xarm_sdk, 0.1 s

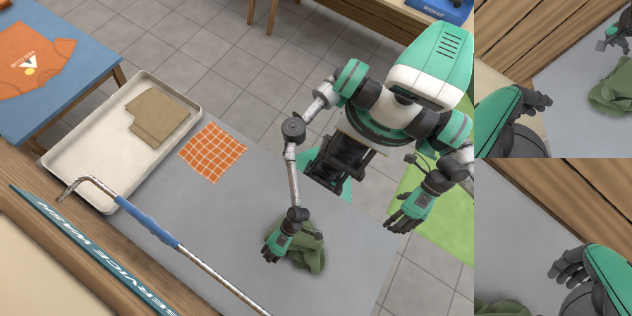R 719 -82 102, 8 1 -100, 100 1 8, 49, tips 15 15 124, 21 79 126, 4 80 125, -12 80 122, -28 82 109. L 433 153 366, 0 0 -100, -100 0 0, 96, tips 15 12 123, 21 -106 124, 4 -106 125, -13 -107 122, -28 -104 102. Base. Camera 925 -212 1234, -37 -18 -91, -56 83 6
right.set_servo_cartesian([718.9, -82.2, 101.7, 175.5, -0.3, 90.8])
right.set_gripper_position(436)
right.move_thumb(15.1, 15.0, 124.5)
right.move_index(21.0, 78.9, 125.5)
right.move_middle(4.3, 79.5, 125.4)
right.move_ring(-12.1, 79.6, 121.6)
right.move_little(-27.7, 82.1, 108.8)
left.set_servo_cartesian([432.9, 152.9, 365.9, 179.7, 0.0, -89.9])
left.set_gripper_position(850)
left.move_thumb(15.1, 12.0, 123.1)
left.move_index(21.1, -105.7, 124.2)
left.move_middle(4.0, -106.2, 125.3)
left.move_ring(-12.5, -106.9, 121.5)
left.move_little(-28.1, -104.4, 102.2)
base.move(0.0, 0.0, 0.0)

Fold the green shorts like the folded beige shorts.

right.set_servo_cartesian([720.3, -79.5, 80.2, 176.1, 0.2, 90.3])
right.set_gripper_position(394)
right.move_thumb(15.1, 19.0, 124.5)
right.move_index(21.0, 76.9, 125.5)
right.move_middle(4.3, 77.8, 125.4)
right.move_ring(-12.1, 78.9, 121.6)
right.move_little(-27.7, 80.3, 108.8)
left.set_servo_cartesian([432.7, 152.7, 366.0, 179.7, 0.0, -89.9])
base.move(-0.1, 0.0, 0.0)
